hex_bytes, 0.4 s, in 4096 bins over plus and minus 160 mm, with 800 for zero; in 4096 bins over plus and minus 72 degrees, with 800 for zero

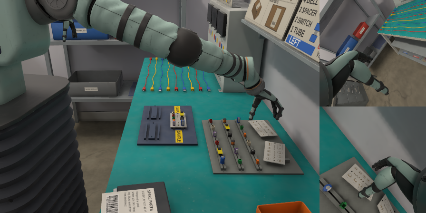R 350 448 874, 0 100 0, 99 0 10, 76, tips 13 -5 105, 18 84 106, 3 84 105. L -418 255 1322, 0 100 0, -23 0 -97, 81, tips 13 10 103, 18 -89 104, 3 -89 105. Base. Camera 511, -1 42 91, 100 2 0

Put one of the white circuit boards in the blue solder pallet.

7F37EA9447C680180F0E2800800800800800800800800800800800800800800800000800800800800800800800800800800800800
